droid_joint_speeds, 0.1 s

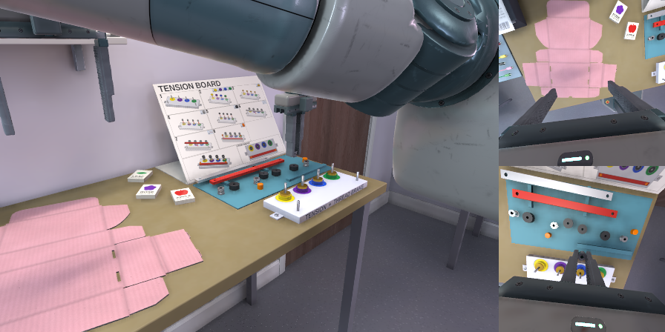R joints 88 31 -92 114 -94 88 -103, 534 -98 92, 1 0 -100, 11 -99 0, 18. L joints 137 74 -123 113 106 -98 36, 471 474 271, 0 0 -100, 0 -100 0, 128. Torso joints 671. Base. Camera -106 539 380, 75 -56 -35, -60 -80 0

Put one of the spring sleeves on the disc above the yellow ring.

[-0.03, -0.43, 0.01, 0.21, -0.03, 0.05, 0.65, 1.00, 0.00, 0.00, 0.00, 0.00, 0.00, 0.00, 0.00, 0.00, 0.000, 0.000, 0.000, 0.00]
